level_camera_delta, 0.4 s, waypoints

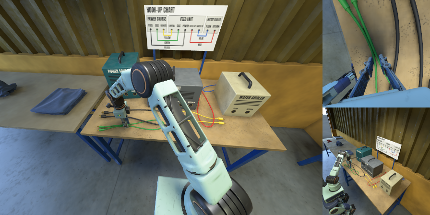R -246 640 448, 0 100 0, -3 0 100, 22. Base. Camera 662, 0 72 69, 100 0 0

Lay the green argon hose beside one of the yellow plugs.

R500500500500500500485
